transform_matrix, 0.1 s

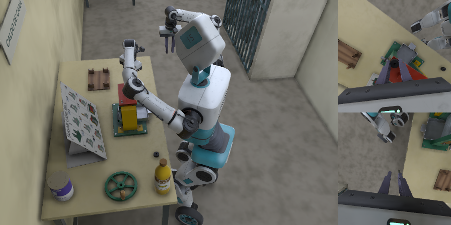R 360 -330 1085, 0 0 -100, 87 50 0, 24. L 479 -36 1021, 0 0 -100, -95 30 0, 29. Base. Camera -179 1175 2251, 22 -64 -73, -93 -37 4
right matrix: -0.500 0.866 -0.005 0.360 0.866 0.500 0.001 -0.330 0.003 -0.004 -1.000 1.085; gripper: 0.024
left matrix: -0.301 -0.954 0.001 0.479 -0.954 0.301 0.001 -0.036 -0.001 -0.001 -1.000 1.021; gripper: 0.029
base: 0.000 0.000 0.000

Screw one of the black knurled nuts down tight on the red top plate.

left matrix: -0.695 -0.719 0.001 0.479 -0.719 0.695 0.001 -0.036 -0.001 -0.001 -1.000 1.021; gripper: 0.025
